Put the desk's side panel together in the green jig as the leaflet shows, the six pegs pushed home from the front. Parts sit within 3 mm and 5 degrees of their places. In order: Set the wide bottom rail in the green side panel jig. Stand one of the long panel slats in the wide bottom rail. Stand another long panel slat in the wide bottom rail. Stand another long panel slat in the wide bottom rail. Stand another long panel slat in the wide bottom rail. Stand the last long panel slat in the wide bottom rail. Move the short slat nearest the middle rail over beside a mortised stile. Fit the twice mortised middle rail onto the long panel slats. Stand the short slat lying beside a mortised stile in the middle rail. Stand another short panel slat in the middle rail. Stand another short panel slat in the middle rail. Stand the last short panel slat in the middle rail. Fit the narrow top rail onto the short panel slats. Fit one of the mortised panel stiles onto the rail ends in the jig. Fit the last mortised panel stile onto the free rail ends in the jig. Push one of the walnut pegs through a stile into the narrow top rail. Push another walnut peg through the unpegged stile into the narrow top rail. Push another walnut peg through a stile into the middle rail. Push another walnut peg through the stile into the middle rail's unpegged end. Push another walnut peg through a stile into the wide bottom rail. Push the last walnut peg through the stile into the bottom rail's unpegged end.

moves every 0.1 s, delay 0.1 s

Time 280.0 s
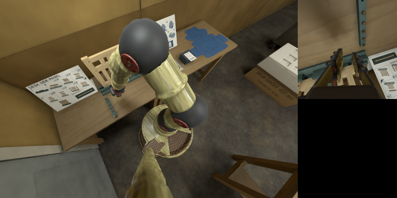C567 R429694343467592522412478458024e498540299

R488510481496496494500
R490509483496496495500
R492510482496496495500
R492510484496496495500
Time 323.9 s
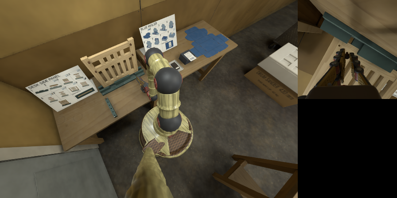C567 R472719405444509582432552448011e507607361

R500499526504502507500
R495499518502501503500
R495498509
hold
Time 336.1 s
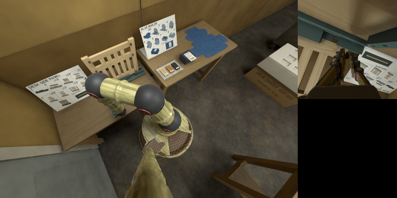C567 R404719360443527577434541437011e447595306

R496502521517502508500
R494501520509500505500
R494499514
Re525506495
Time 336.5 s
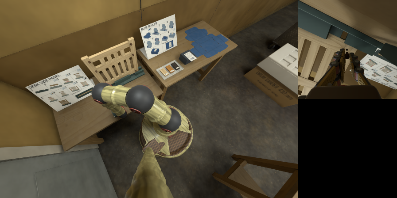C567 R403720368445500584426548452011e443615309

R499499501500500500500
hold
hold
hold
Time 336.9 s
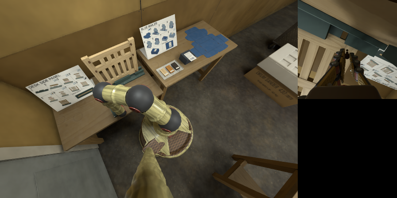C567 R401720369445500584426548452011e443616311

hold
R501498501
R499498503
R498498504
R498498504
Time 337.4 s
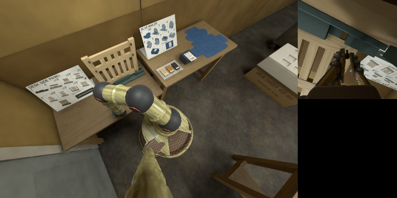C567 R401720370445500584426548452011e443616311

R499498504
R499498505
R498498505
R497497505
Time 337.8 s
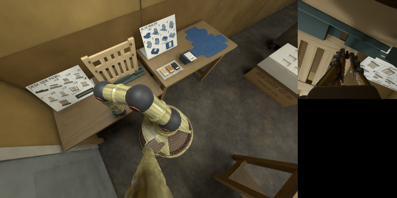C567 R400720372445500584426548452011e443616312

R497497504
R498498504
R499498504
R499498504
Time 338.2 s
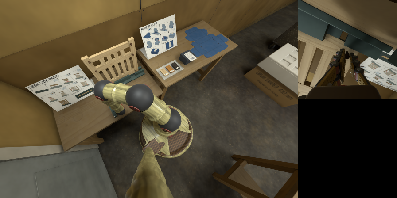C567 R398720374445500584426548452011e443616314

R498498504
R498499505
R499499505
R499498504
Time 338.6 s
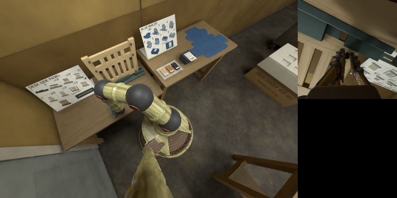C567 R397720376445499584426548452011e443616315

R499498504
R498498505
R498498505
R498498504
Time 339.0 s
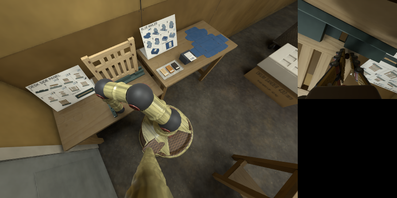C567 R396720378445500584426548452011e444616316

R498498504
R498498504
R499498504
hold
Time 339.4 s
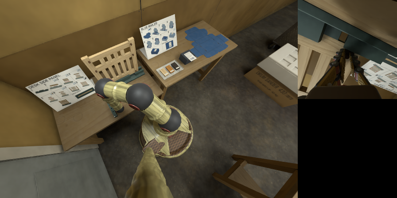C567 R395720379445500584426547452011e444616317

hold
R501499501
R501498500
hold
hold
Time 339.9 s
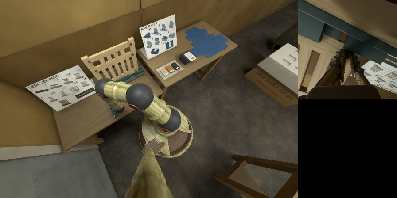C567 R395720379445500584426547452011e444616317

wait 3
R501498501500500500510
R501498501500500500509
hold
hold
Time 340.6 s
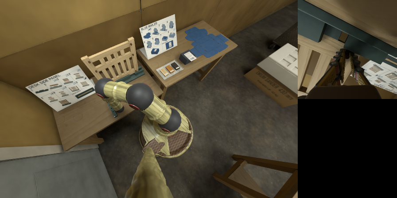C567 R395720379445500584426548452014e444616317

hold
hold
R502499498
R507499491
R513498481
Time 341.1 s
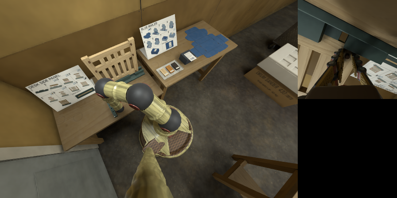C567 R395720379445500584426548452020e444616317

R520494470
R525490462
R528484457
R529480457
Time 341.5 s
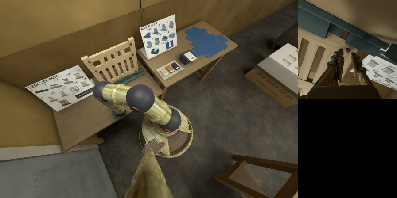C567 R402718368445500584427548452020e444614310

R525481462
R520485470
R513489480
R509491488
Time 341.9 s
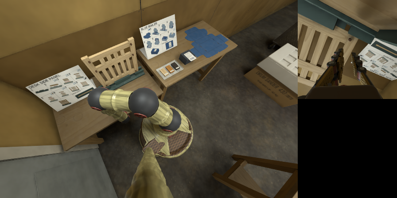C567 R412712353445500584427548451020e444607297

R505495494
hold
hold
hold
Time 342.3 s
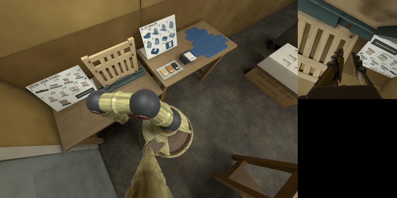C567 R414710350445500584426548452020e444606294

hold
hold
R501498499
hold
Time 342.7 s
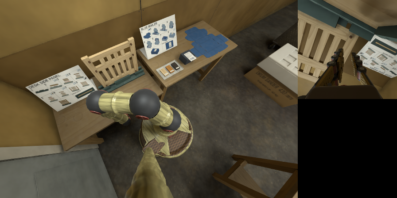C567 R414710350445500584426548452020e444606294

hold
hold
hold
hold
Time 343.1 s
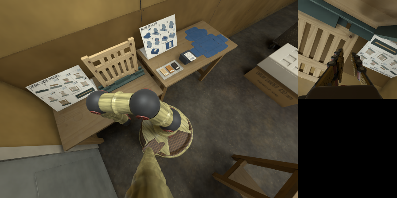C567 R414710349445500584426548452020e444606293

done
